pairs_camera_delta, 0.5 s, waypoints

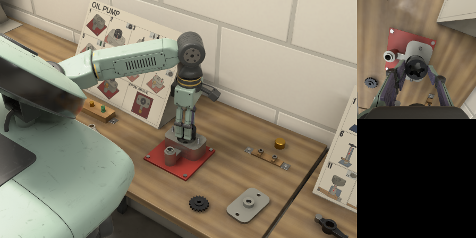R 25 21 1311, -2 80 60, 36 -55 75, 51. Base. Camera 914, 0 -79 -62

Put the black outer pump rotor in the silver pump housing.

position x=-2 y=+12 z=+6 rotation rx=+0.5 ry=+0.0 rz=+0.0 grip=-9 | base forward=+0 left=+0 turn_left=+0.0
